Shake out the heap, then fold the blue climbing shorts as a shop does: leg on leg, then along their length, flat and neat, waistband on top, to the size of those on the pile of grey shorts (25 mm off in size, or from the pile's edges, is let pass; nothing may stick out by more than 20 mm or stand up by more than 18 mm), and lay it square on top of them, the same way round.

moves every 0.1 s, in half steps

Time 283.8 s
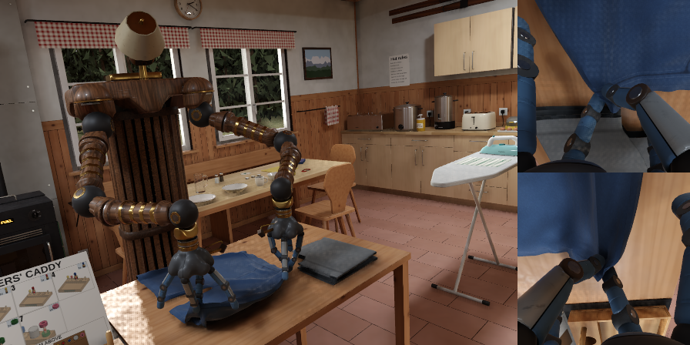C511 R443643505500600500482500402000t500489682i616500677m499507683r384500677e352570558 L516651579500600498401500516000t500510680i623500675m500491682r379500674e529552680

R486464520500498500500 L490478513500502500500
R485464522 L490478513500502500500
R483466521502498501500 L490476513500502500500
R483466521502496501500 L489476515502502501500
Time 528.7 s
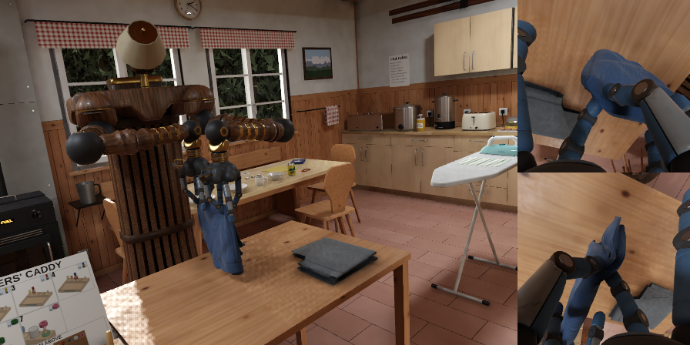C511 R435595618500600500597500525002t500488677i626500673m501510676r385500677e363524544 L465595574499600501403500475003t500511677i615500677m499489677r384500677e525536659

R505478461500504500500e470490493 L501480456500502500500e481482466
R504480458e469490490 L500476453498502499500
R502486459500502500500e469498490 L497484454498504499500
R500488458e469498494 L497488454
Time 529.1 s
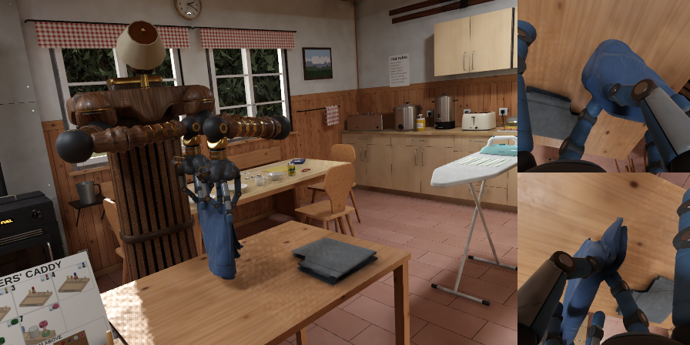C511 R437591608500600500597500523002t500488677i626500673m501510676r385500677e357522543 L465591564499600501403500477003t500511677i615500677m499489677r384500677e521532652

R499494460500504500500e472500493 L496492456498502499500
R498498462e472504493 L494494457498502499500
R497498463498502499500e474504494 L493496459498504499500
R493500463498502499500e473502496 L489498462
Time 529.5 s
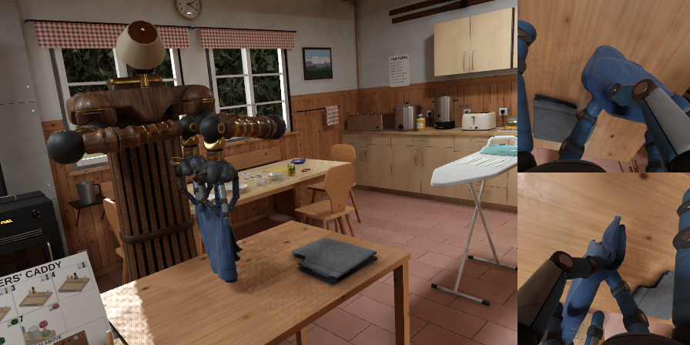C511 R436590599500600500598500521002t500488677i626500673m501510676r385500677e351521541 L464590554499600501402500479003t500511677i615500677m499489677r384500677e515530645

R491500463500504500500e471502495 L488498461498502499500
R489500462 L487498458498502499500
R488500461500502500500 L485498457498504499500
R486498460498504499500 L482496458
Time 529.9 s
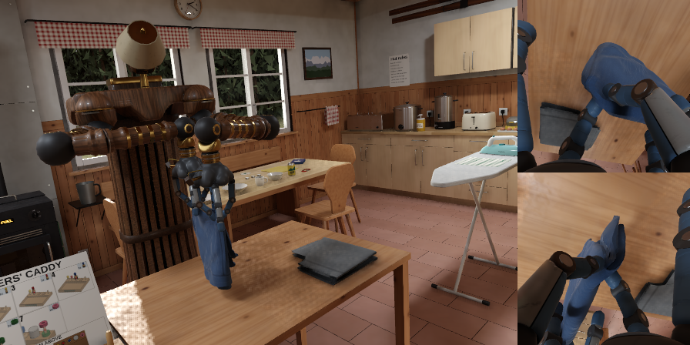C511 R434590590500600501598499519002t500488677i626500673m501510676r385500677e343522540 L460591544499600501402500481003t500511677i615500677m499489677r384500677e508529638

R483498461 L480496457498502499500
R481500460499502502500 L479496457498504499500
R479500459499502502500 L477498456
R479498459500504500500e461498497 L475498455498502499500
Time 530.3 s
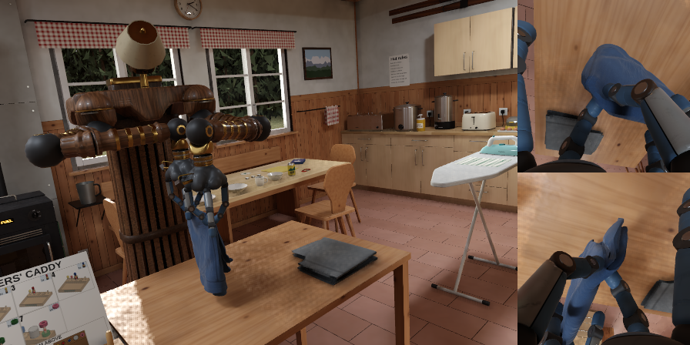C511 R430590580500600500599500517002t500488677i626500673m501510676r385500677e335522540 L455591533499600501401500483003t500511677i615500677m499489677r384500677e499529630

R478498458e464494501 L473496454498502499500
R474498457499502502500 L473496454498504499500
R474498457499504502500 L470496455e436488458
R473498459 L468498456496502498500e433488459
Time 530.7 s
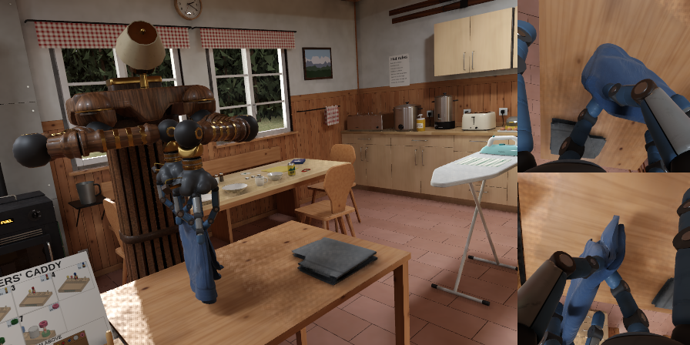C511 R425590569500600501599500514002t500488677i626500673m501510676r385500677e326521540 L449590522500600501401500485003t500511677i615500677m499489677r384500677e487527621

R470498457498502499500 L466496455496504498500e426492460
R468500456498502499500 L466498455e418492459
R470500461500504500500 L466500460498502499500
R482498478 L479496475
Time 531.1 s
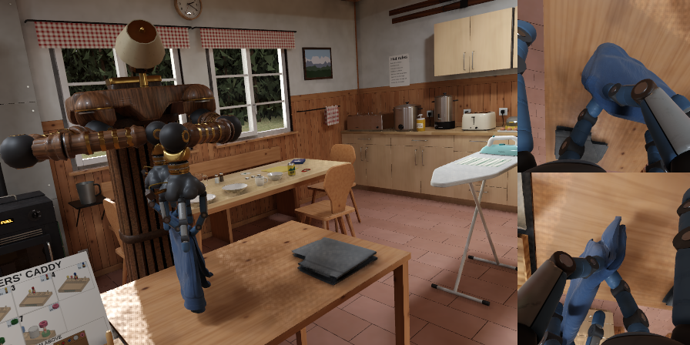C511 R418590559501600501599499512002t500488677i626500673m501510676r385500677e316521541 L441591512500600501401500487003t500511677i615500677m499489677r384500677e471525614

hold
hold
hold
hold
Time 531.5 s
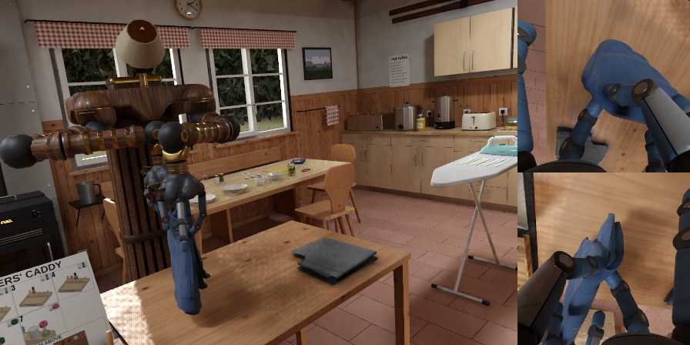C511 R418590559500600500599500512002t500488677i626500673m501510676r385500677e316521541 L442590512500600500401500487003t500511677i615500677m499489677r384500677e470524613

hold
hold
hold
hold
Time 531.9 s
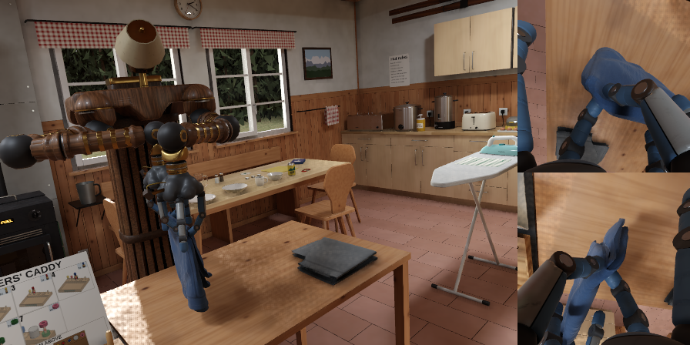C511 R418590559500600500599500512002t500488677i626500673m501510676r385500677e315521541 L441590512500600500401500487003t500511677i615500677m499489677r384500677e470524613

hold
hold
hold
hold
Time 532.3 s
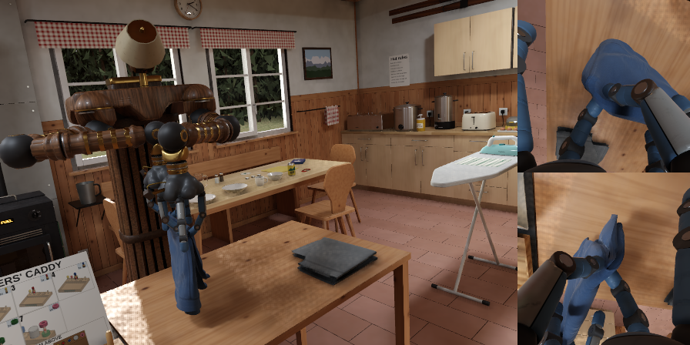C511 R418590559500600500599500512002t500488677i626500673m501510676r385500677e315521541 L441590512500600500401500487003t500511677i615500677m499489677r384500677e470524613

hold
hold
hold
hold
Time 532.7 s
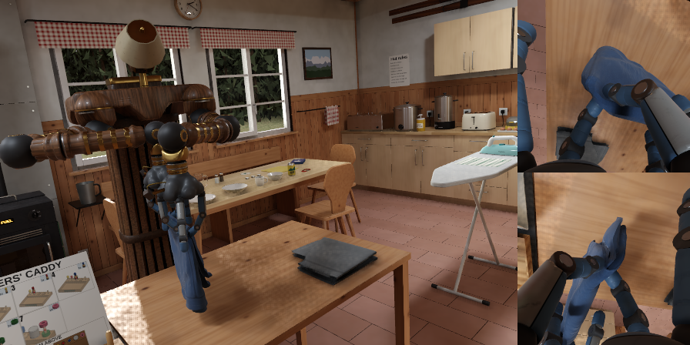C511 R418590559500600500599500512002t500488677i626500673m501510676r385500677e315521541 L441590512500600500401500487003t500511677i615500677m499489677r384500677e470524613

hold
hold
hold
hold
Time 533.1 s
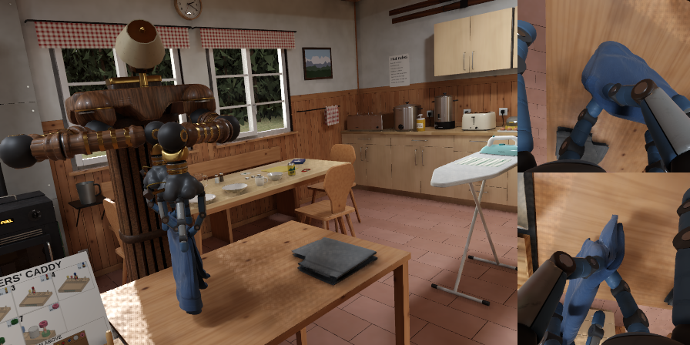C511 R418590559500600500599500512002t500488677i626500673m501510676r385500677e315521541 L441590512500600500401500487003t500511677i615500677m499489677r384500677e470524613

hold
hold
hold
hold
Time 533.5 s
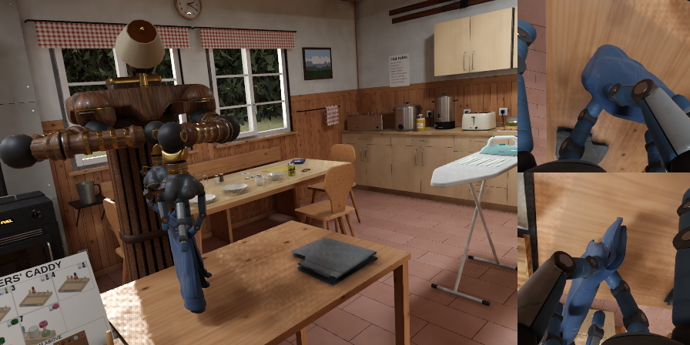C511 R418590559500600500599500512002t500488677i626500673m501510676r385500677e315521541 L441590512500600500401500487003t500511677i615500677m499489677r384500677e470524613

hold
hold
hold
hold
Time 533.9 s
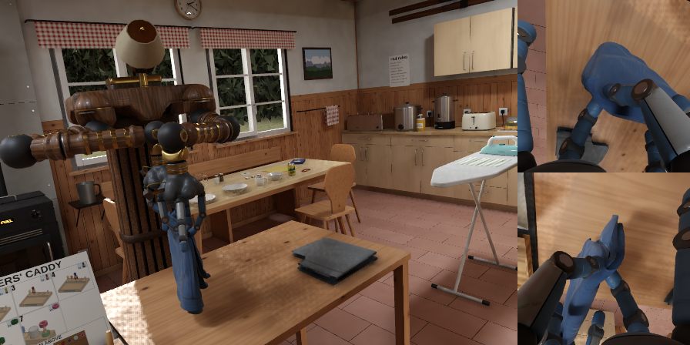C511 R418590559500600500599500512002t500488677i626500673m501510676r385500677e315521541 L441590512500600500401500487003t500511677i615500677m499489677r384500677e470524613

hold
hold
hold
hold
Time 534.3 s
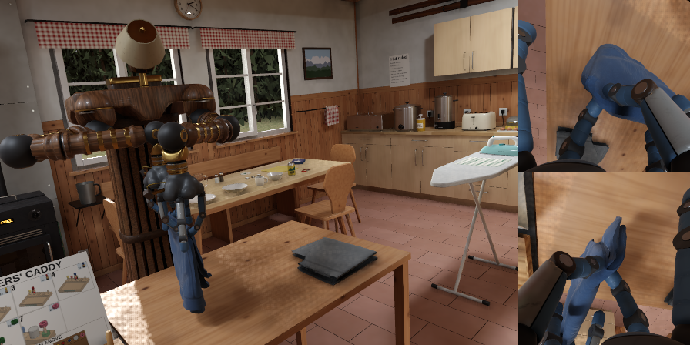C511 R418590559500600500599500512002t500488677i626500673m501510676r385500677e315521541 L441590512500600500401500487003t500511677i615500677m499489677r384500677e470524613

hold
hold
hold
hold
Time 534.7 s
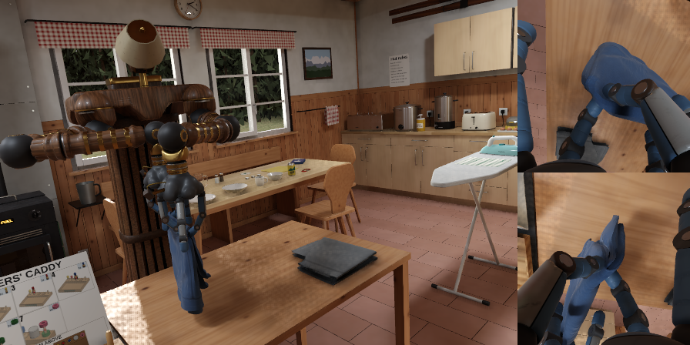C511 R418590559500600500599500512002t500488677i626500673m501510676r385500677e315521541 L441590512500600500401500487003t500511677i615500677m499489677r384500677e470524613

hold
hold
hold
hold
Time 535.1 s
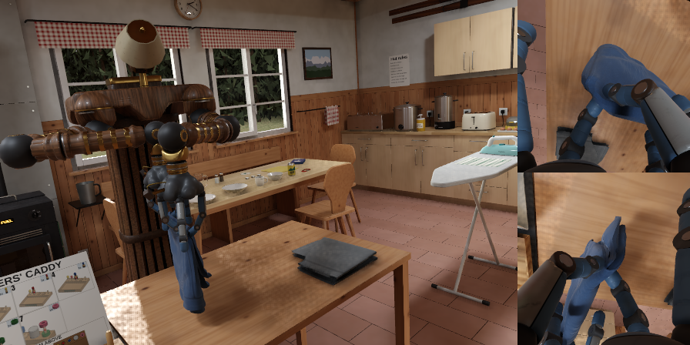C511 R418590559500600500599500512002t500488677i626500673m501510676r385500677e315521541 L441590512500600500401500487003t500511677i615500677m499489677r384500677e470524613

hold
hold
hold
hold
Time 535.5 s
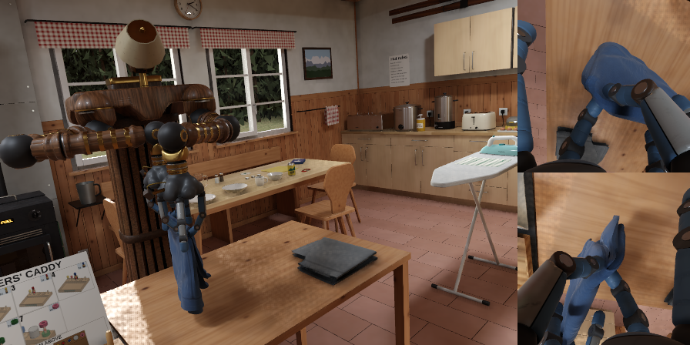C511 R418590559500600500599500512002t500488677i626500673m501510676r385500677e315521541 L441590512500600500401500487003t500511677i615500677m499489677r384500677e470524613

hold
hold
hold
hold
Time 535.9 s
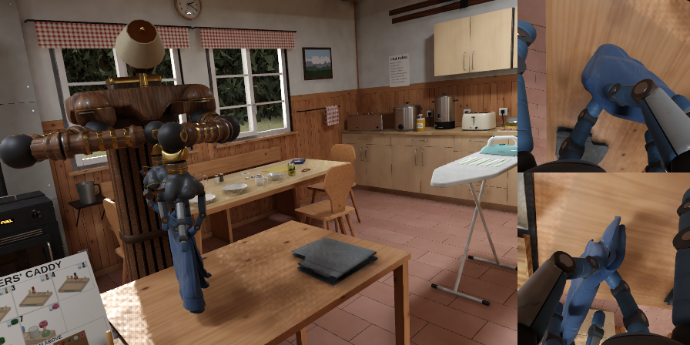C511 R418590559500600500599500512002t500488677i626500673m501510676r385500677e315521541 L441590512500600500401500487003t500511677i615500677m499489677r384500677e470524613

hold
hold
B500501501
B502507503
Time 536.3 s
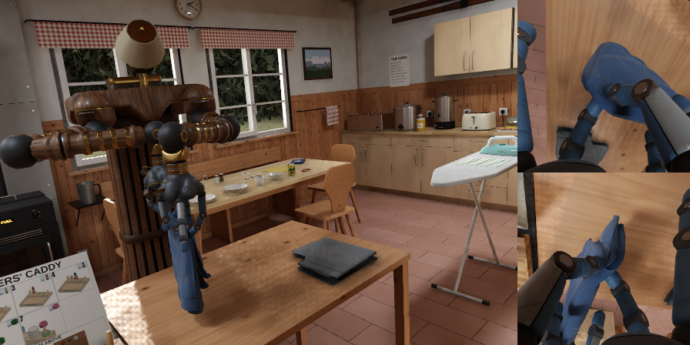C511 R418590559501600500599499513002t500488677i626500673m501510676r385500677e316521541 L442590512501600500401501487003t500511677i615500677m499489677r384500677e470524614

B505518508
B509530514
B512541519
B514550523
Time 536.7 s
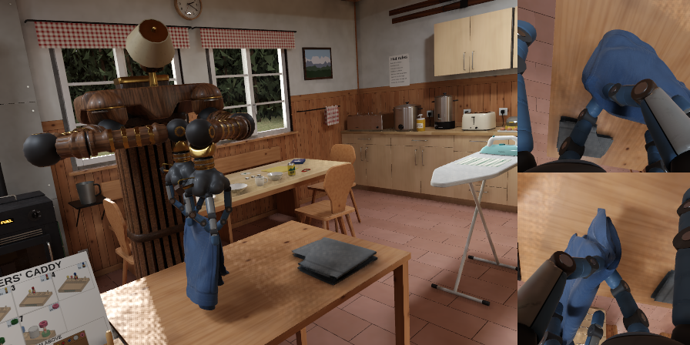C511 R439590566501600500599499517002t500488677i626500673m501510676r385500677e335521542 L465590520501600500402501482003t500511677i615500677m499489677r384500677e486524622

B515557526
B516560528
B516560528
B515558528
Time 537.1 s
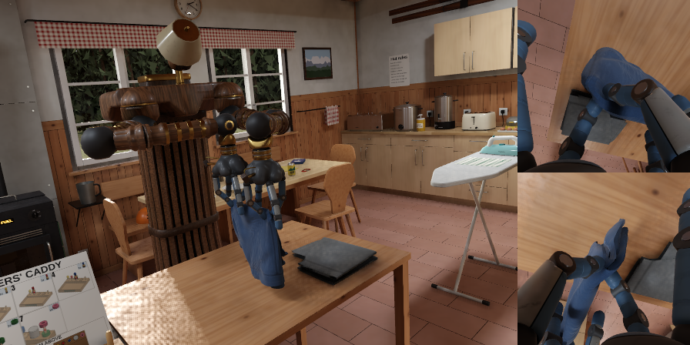C511 R477590583500600500597500526002t500488677i626500673m501510676r385500677e373521549 L507590539500600500403500474003t500511677i615500677m499489677r384500677e517524641

B514555526
B513549523
B512540519
B509529515
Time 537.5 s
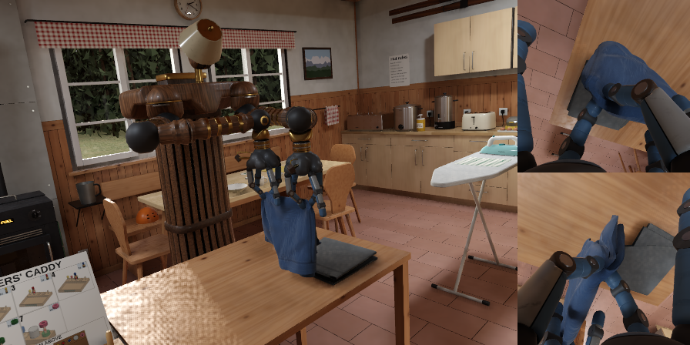C511 R505590597500600500595500532002t500488677i626500673m500510676r385500677e405521557 L537590555500600500405500467003t500511677i615500677m499489677r384500677e542524658

B505518509
hold
hold
hold
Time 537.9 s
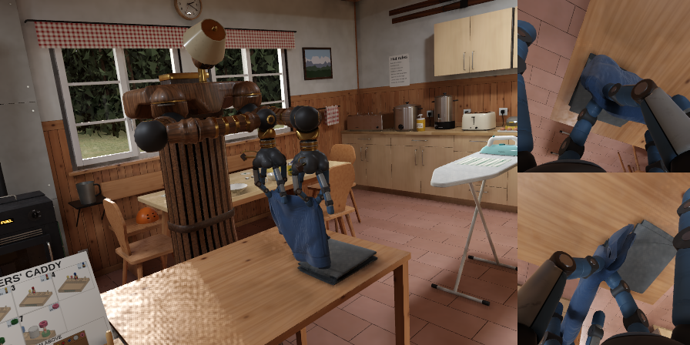C511 R508590599500600500594500533002t500488677i626500673m500510676r385500677e412521559 L541590558500600500406500467003t500511677i615500677m499489677r384500677e547524663

hold
hold
hold
hold
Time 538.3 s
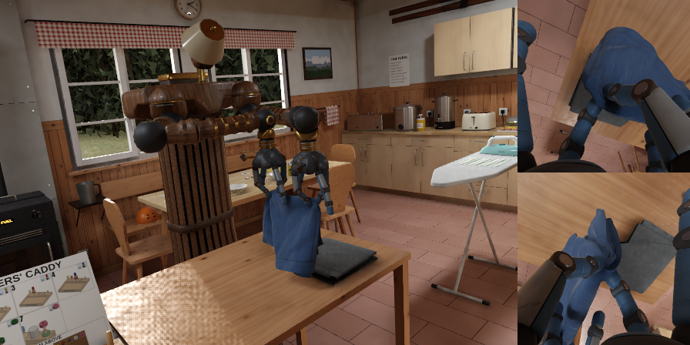C511 R508590599500600500594500533002t500488677i626500673m500510676r385500677e412521559 L541590557500600500406500466003t500511677i615500677m499489677r384500677e547524663

hold
hold
hold
R500498503 L499498504498500499500
